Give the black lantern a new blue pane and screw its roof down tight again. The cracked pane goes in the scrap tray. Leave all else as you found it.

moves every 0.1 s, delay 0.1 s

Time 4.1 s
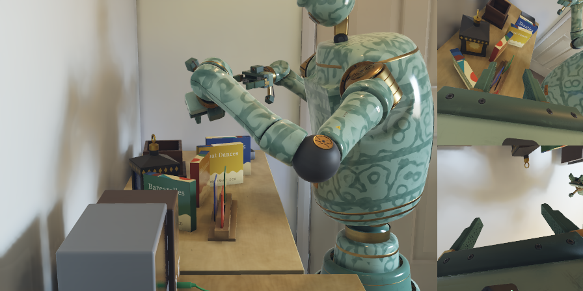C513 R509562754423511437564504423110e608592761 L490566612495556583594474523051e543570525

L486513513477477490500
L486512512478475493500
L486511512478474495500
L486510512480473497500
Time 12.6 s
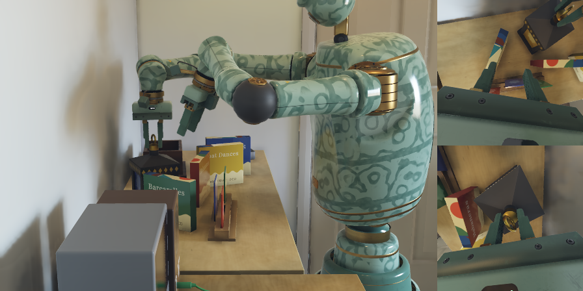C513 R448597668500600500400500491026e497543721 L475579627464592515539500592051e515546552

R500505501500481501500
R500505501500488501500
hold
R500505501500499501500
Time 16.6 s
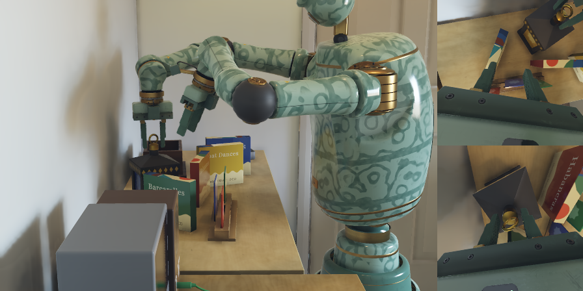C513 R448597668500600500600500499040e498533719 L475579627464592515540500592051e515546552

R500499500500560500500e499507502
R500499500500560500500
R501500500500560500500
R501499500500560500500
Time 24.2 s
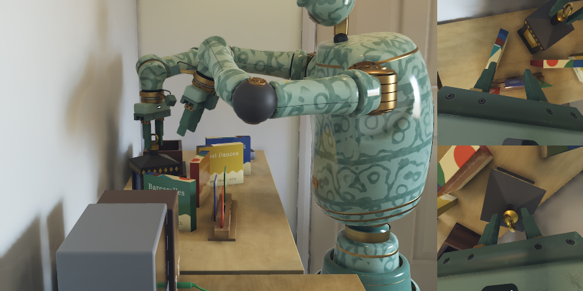C513 R448596668499600500436500423040e498537721 L475579627464592515540500592051e515546552

R501500500500536499500
hold
R501499500500502500500
hold
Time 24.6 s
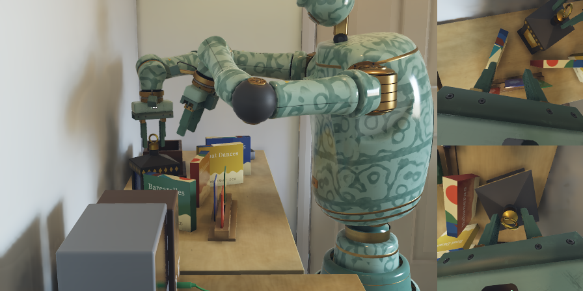C513 R448596668500600500406500466040e497540721 L475579627464592515540500592051e515546552

hold
R501500500500475500484
R501500500500450501500
R501499500500441501500
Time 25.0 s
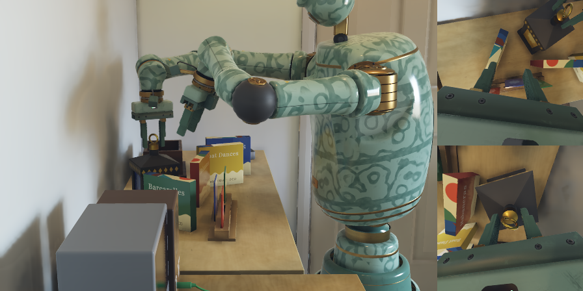C513 R448597668500600500416500445027e497539721 L475579627464592515540500592051e515546552

R501499500500439501500
R501499500499440501500
R501499500499439501500
R501499500500439500500
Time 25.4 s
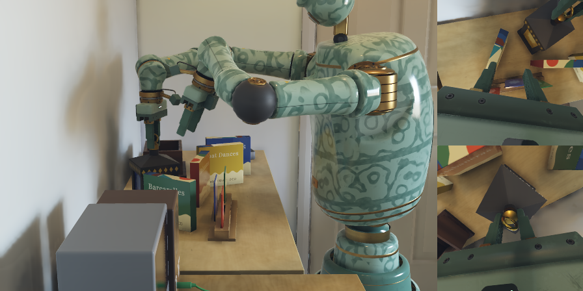C513 R448597668500600500479500402027e498537720 L475579627464592515539500592051e515546552

R501499500500439500500
R501499501499440501500
R501499501499440501500
R501499501499439500500
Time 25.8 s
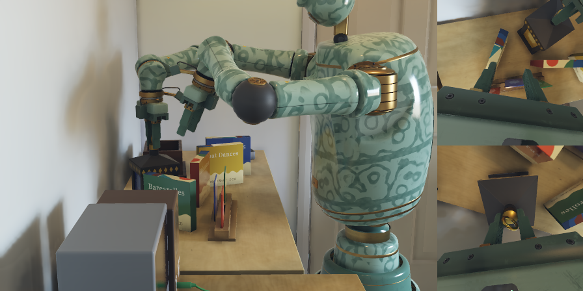C513 R448596668500600500563500422027e498534720 L475579627464592515540500592051e515546552

R501499501500439500500
R501499501500439501500
R501499501499440501500
R501499501499440500500
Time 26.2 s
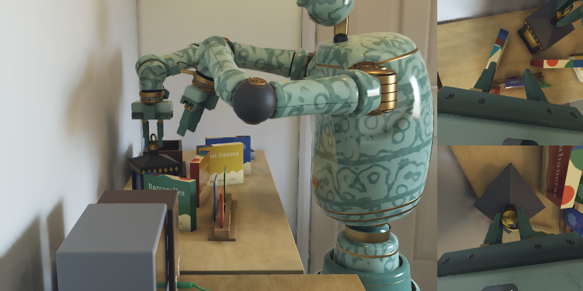C513 R448596668500600500600500501027e498532719 L475579627464592515540500592051e515546552

R501499501500440500500
R501499501500440501500
R500499501500439501500
R500499501500439501500
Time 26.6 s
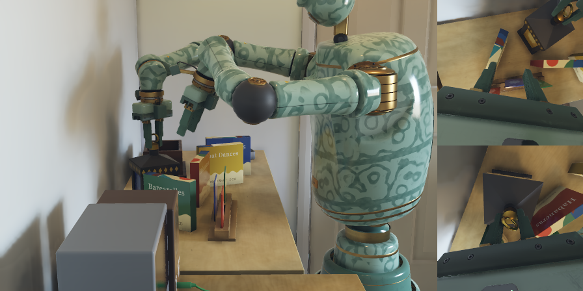C513 R448596668500600500563500578027e498531719 L475579627464592515540500592051e515546552

R500499501499444501500
R500499501499464500500
R500499501500487500500
hold
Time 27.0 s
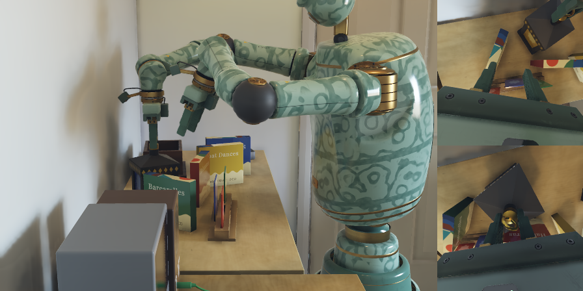C513 R448596668500600500491500600027e498530718 L475579627464592515540500592051e515546552

hold
R500500500500525500513
R500501500501549500500
R501501500501559500500
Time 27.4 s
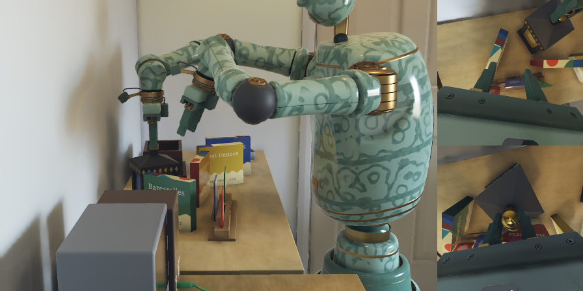C513 R448596668500600500504500600040e498530719 L475579627464592515540500592051e515546552

R501499500500560500500
R501499500500560500500
R501499500500560500500
R501500500501560500500
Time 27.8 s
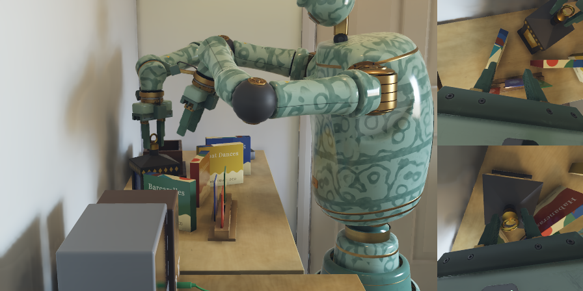C513 R448597668499600500579501561040e498531719 L475579627464592515540500592051e515546552

R500499500501560499500
R500499500500560500500
R501499500500560500500
R501500501500560500500
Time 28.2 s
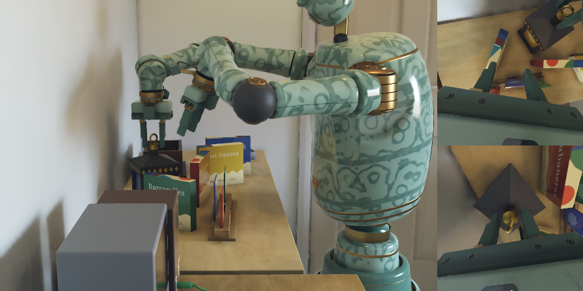C513 R448597668500600500598500478040e498533719 L475579627464592515540500592051e515546552

R500499500500560500500
R500499500501560500500
R501499500501559499500
R501500500500559499500e499508501
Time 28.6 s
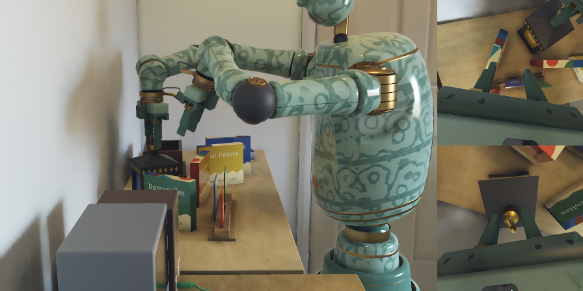C513 R448597668499600500545500411040e498534720 L475579627464592515540500592051e515546552

R500500500500560500500
R500499500500561500500
R501499500501559500500
R501499500501560499500
